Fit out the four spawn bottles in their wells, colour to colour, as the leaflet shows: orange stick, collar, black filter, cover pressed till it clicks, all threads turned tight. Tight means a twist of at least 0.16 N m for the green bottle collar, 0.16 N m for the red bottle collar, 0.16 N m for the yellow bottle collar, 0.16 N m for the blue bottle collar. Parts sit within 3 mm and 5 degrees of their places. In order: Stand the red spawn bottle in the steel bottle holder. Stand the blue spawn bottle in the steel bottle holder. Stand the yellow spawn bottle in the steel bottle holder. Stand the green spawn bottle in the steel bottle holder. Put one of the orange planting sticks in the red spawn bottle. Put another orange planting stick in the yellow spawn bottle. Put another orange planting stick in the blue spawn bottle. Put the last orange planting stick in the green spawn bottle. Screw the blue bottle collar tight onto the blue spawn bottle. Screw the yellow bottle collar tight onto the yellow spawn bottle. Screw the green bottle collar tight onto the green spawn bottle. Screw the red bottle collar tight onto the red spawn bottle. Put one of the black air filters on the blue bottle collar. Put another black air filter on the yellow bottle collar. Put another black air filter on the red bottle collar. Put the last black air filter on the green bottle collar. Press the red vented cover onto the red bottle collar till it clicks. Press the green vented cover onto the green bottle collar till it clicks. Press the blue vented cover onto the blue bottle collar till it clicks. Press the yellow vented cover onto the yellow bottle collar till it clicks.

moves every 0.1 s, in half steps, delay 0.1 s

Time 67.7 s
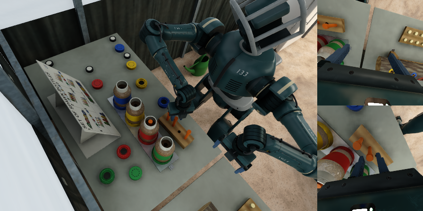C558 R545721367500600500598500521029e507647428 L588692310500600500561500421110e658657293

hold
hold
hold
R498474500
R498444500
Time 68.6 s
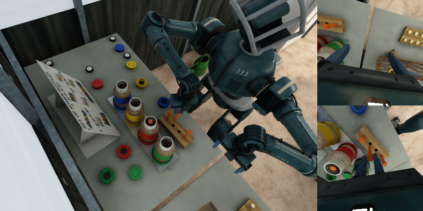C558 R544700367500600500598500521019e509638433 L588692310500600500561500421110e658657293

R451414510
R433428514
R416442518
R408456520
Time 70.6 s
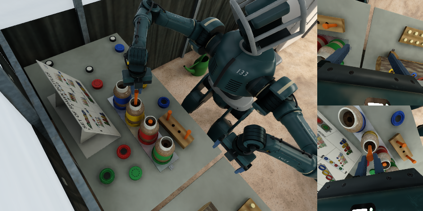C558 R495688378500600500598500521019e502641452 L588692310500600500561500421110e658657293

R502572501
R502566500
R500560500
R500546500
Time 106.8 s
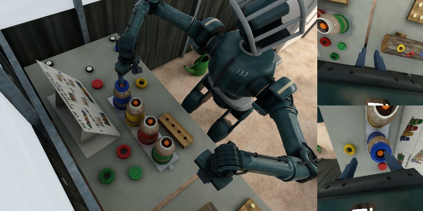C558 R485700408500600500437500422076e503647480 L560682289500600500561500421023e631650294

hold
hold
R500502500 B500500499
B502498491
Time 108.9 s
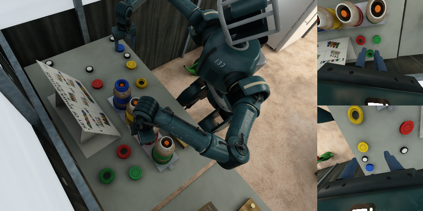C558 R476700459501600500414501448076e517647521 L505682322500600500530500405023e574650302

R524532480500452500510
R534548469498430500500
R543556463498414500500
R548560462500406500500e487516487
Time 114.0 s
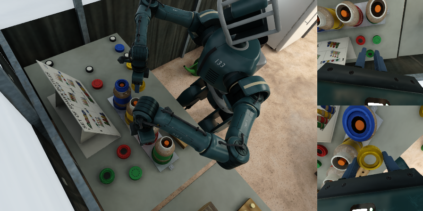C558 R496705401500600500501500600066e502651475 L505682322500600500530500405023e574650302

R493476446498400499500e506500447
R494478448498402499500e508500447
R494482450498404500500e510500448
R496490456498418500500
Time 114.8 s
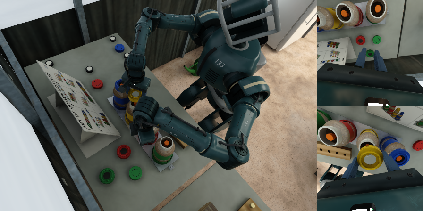C558 R494698382500600500406500534066e505652455 L505682322500600500530500405023e574650302

R500500500
R500502498
R502512489
R504524481
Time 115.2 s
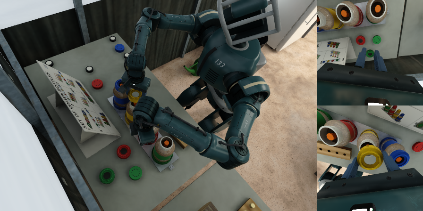C558 R494698381500600500406500535066e505652455 L505682322500600500530500405023e574650302

R504536483
R503542493
R500538500
R500532500
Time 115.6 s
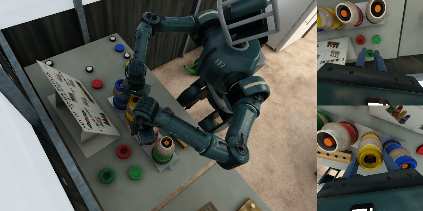C558 R495706379500600500406500535066e505656452 L505682322500600500530500405023e574650302

R500518500
R500510500500500500500
hold
hold
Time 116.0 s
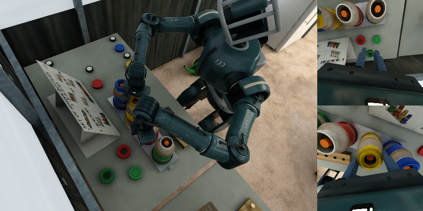C558 R495708379500600500406500535066e505658453 L505682322500600500530500405023e574650302

R500510500500534500500e500496500
R500512500500570500500e500492502
R500512500500594500500e500496500
R500512500502608500500e500500502
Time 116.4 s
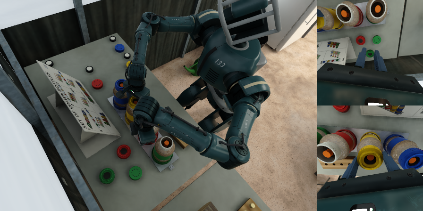C558 R495708379500600500430500571066e505656453 L505682322500600500530500405023e574650302

R500512500502616500500e501496498
R500512500502610500500e501496498
R500512500502584500500e500500502
R500512500502554500500
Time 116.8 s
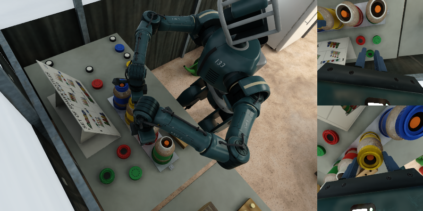C558 R495708379500600499493500600066e505655453 L505682322500600500530500405023e574650302

R500512500502542500500
R500512500502540500500
R500512500502538500500
R500512500502542500500e501496498
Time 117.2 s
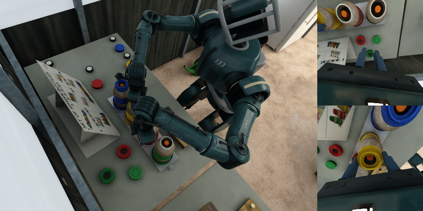C558 R495708379500600499528501596066e505655453 L505682322500600500530500405023e574650302

R500512500502570500500e502494500
R500512500502600500500e501496498
R500512500502612500500e501496498
R500512500502614500500e503490497
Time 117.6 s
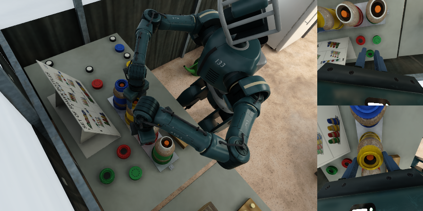C558 R495708379499600499574501567066e506653453 L505682322500600500530500405023e574650302

R500512500502614500500e503492495
R500512500502616500500e503492495
R500512500501616498500e503492495
R500512500501610498500e503492495
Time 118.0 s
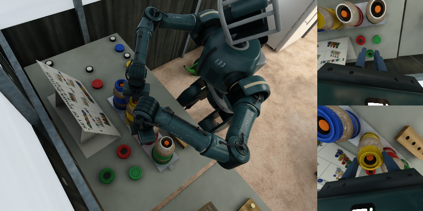C558 R495709379499600499599501488066e506650453 L505682322500600500530500405023e574650302

R500512500501582498500e503496495
R500512500501554498500
R500512500501542498500
R500512500501540498500
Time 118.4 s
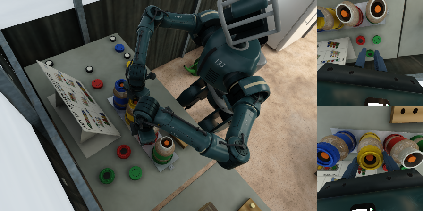C558 R495709379499600499578500438066e507648452 L505682322500600500530500405023e574650302

R500512500501538498500
R500512500501544498500
R500512502501570498500e503490497
R500514502502598500500
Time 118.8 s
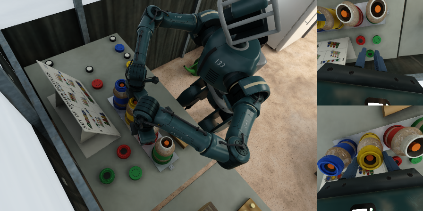C558 R495709379499600500554500416066e507648452 L505682322500600500530500405023e574650302

R500514502502612500500
R500514502502616500500e507486494
R500514502502616500500
R500514502502616500500
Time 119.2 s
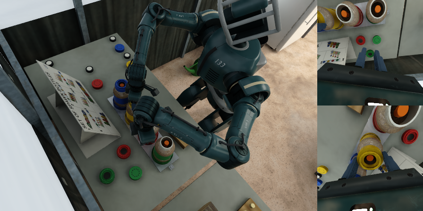C558 R495709379499600499474499404066e509644451 L505682322500600500530500405023e574650302

R500514502502614500500e508486492
R500514502502608500500e510484491
R500514502502578500500
R500514502502548500500
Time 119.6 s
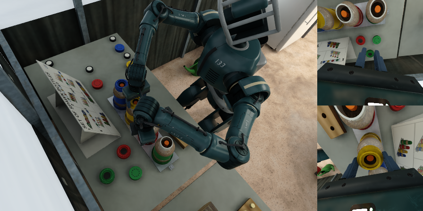C558 R495709378499600499410499456066e511639450 L505682322500600500530500405023e574650302

R500514502502532500500
R500514502502528500500
R500514502502528500500
R500514502502526500510
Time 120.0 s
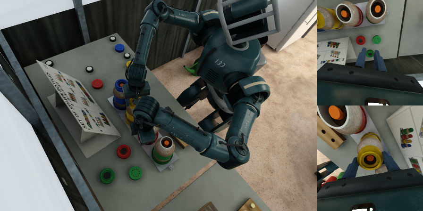C558 R495709378499600499403499474066e511639450 L505682322500600500530500405023e574650302

R500514502502516500500
hold
R500500500502502500500
R502498501500496500500
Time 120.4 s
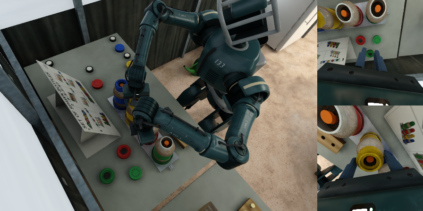C558 R495711379500600500401500484076e511639450 L505682322500600500530500405023e574650302

R500496500500466498500e499500502
R500492500500432498500
R500494500500408500500
R500498500498394500500e491516506
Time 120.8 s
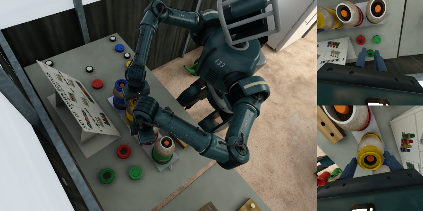C558 R495709379500600500413500451076e511640450 L505682322500600500530500405023e574650302

R498500500498388499500
R500500500500386498500
R500500500500386500500e492516502
R500500498498386500500
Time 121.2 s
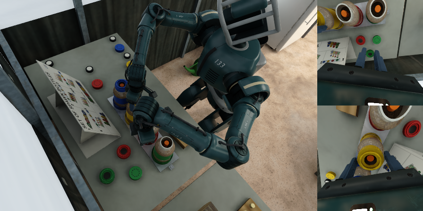C558 R495709379500600500489500401076e508645451 L505682322500600500530500405023e574650302

R500500500498386499500e493516504
R500500500500386498500
R500498500500386500500e496512501
R500500500500386500500
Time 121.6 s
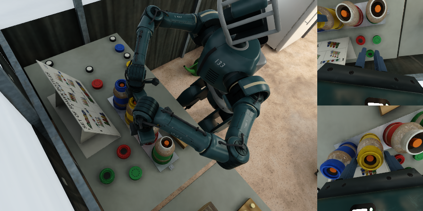C558 R495709379500600500568500426076e507648452 L505682322500600500530500405023e574650302

R500502500500386500500
R500502500498386500500e496512501
R500500500498386499500
R500498500500386498500e498508500
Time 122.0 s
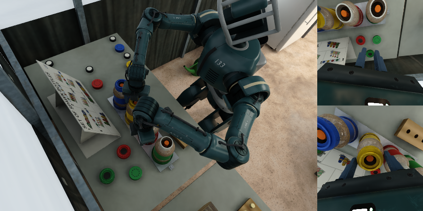C558 R495710379500600500600500492076e506651453 L505683322500600500530500405023e574650302

R500500500500386500500
R500500498500386500500
R500500500500386500500e498510500
R500500500498386500500
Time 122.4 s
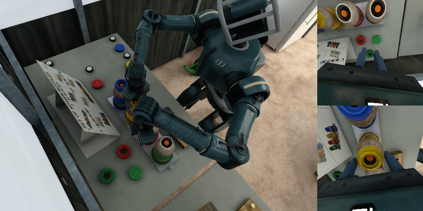C558 R495709379500600501563500577076e506654452 L505682322500600500530500405023e574650302

R500500500498386499500
R500502500500388498500e500506498
R500500500500386500500
R500500500498386500500
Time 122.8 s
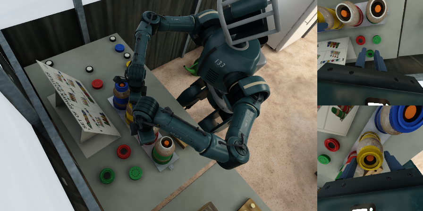C558 R495710379500600500494500600076e505655453 L505683322500600500530500405023e574650302

R500500500498386500500e498508499
R500500500500388500500
R500500500500400500500
R500500500500418498474e500504498
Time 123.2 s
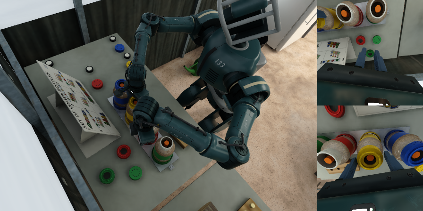C558 R495709379500600500422500562076e505657453 L505682322500600500530500405023e574650302

R498500500500450500500
hold
hold
hold
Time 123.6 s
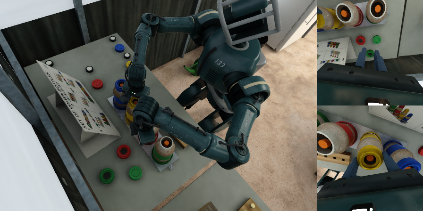C558 R495709379500600500407500535066e505658453 L505682322500600500530500405023e574650302

hold
R500506500500534500500
R500508500500572500500
R500510500500596502500e500496502
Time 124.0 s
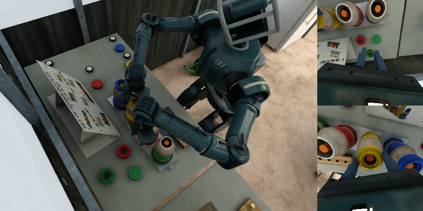C558 R495709379500600500414500551065e505658453 L505682322500600500530500405023e574650302

R500510500500608502500e500492502
R500510500502614501500e502492500
R500510500502614501500e502494500
R500510500502614501500e501496498
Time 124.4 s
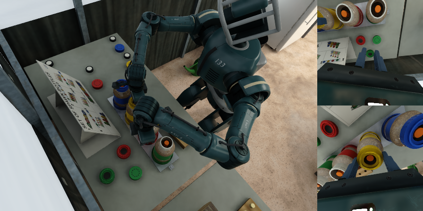C558 R495709379500600499477501597065e505656453 L505682322500600500530500405023e574650302

R500510500502616500500e501494498
R500510500502616500500e501494498
R500510500504614499500e503494495
R500510500504616499500e503496495
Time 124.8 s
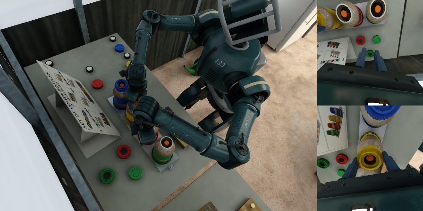C558 R495710379500600499567501575065e505654453 L505682322500600500530500405023e574650302

R500512502504616499500e503494497
R500512502504614499500e503492497
R500512502504616499500e503494495
R500512502503616497500e503494495
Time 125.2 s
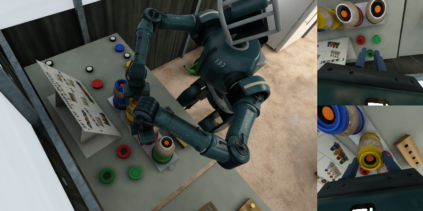C558 R495710379499600499600501498065e506651453 L505682322500600500530500405023e574650302

R500512502501616498500e503492495
R500512502501614498500e504488493
R500512502501614498500
R502512501501616498500
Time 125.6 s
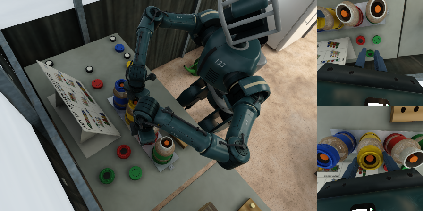C558 R495710379499600500572501431065e507649452 L505682322500600500530500405023e574650302

R502512501501616498500
R502512501501614498500e505488495
R500512502501614498500e507484494
R500512502502616500500e507486496
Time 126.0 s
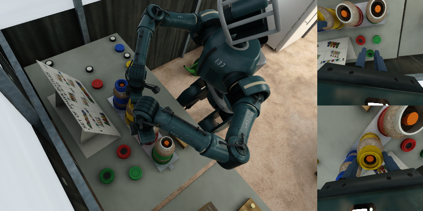C558 R495710379499600500484500401065e508645451 L505682322500600500530500405023e574650302

R500512502502616500500e507488494
R502512501502616500500e507486494
R502512501502614500500e507486494
R500512502502602500500e507488494
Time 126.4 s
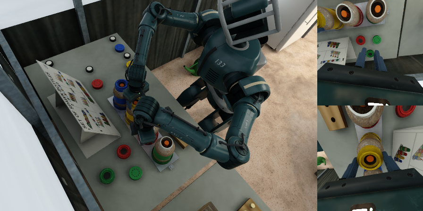C558 R495710379500600499415499447065e510641450 L505682322500600500530500405023e574650302

R500512502502584500510e506492492
R500512502502550500500e505496495
R500512502502518500500
hold
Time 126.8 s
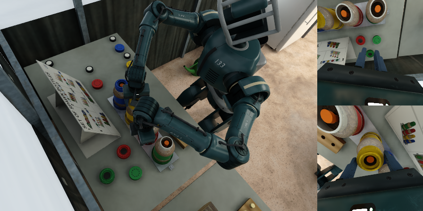C558 R494712379500600500401500484075e511640450 L505683322500600500530500405023e574650302

R502498500500496500500
R500496500500470500500
R500494500500440500500
R500494500500418498500
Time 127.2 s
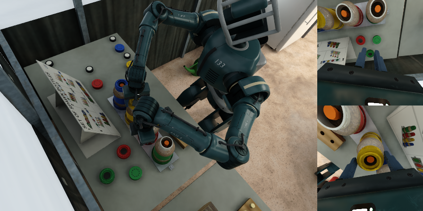C558 R495711379500600500407500462075e510641450 L505682322500600500530500405023e574650302

R500498500500406498500e493514504
R500500500498402500500
R500500500498402500500
R500500500500400498500e494514501
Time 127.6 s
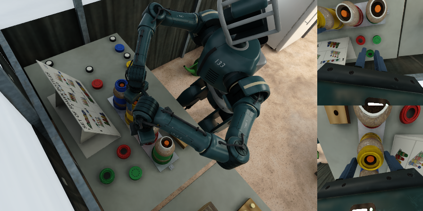C558 R495710379499600500447500415075e509644451 L505682322500600500530500405023e574650302

R498500499500402498500
R500500500500402500500
R500500500498402500500e495512505
R500500500500412500500
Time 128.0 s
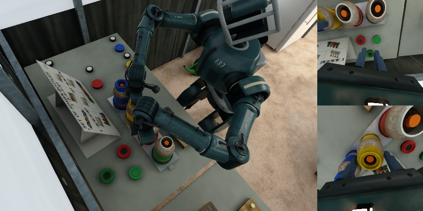C558 R495710379500600500528500404075e507648452 L505682322500600500530500405023e574650302

R500500500500428500474
R502500500500458498500
R500500500500484500500
hold
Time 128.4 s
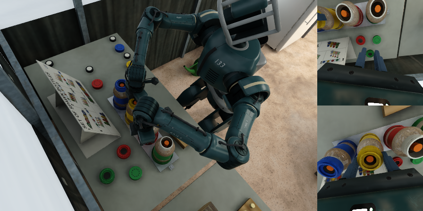C558 R495710379500600500559500419065e507649452 L505682322500600500530500405023e574650302

hold
hold
R500504500500510500500
R500510500500524500500
R500516500500534500500
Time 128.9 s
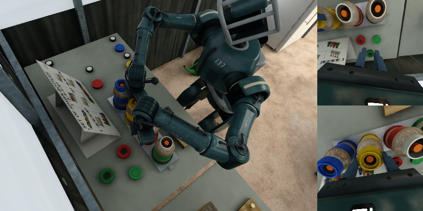C558 R495710379500600500555500417064e507649452 L505682322500600500530500405023e574650302

R500520500500536500500
R500522500500538500500
R500524500502538500500
R500526500502538500500
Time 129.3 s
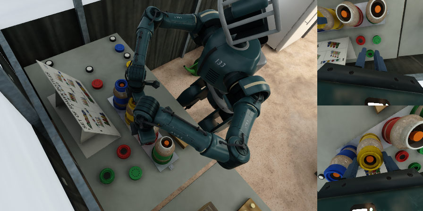C558 R495710379500600500534500406064e507649452 L505682322500600500530500405023e574650302

R500526500502536500500
R500526500502536500500
R500526500502538500500
R500524500502538500500
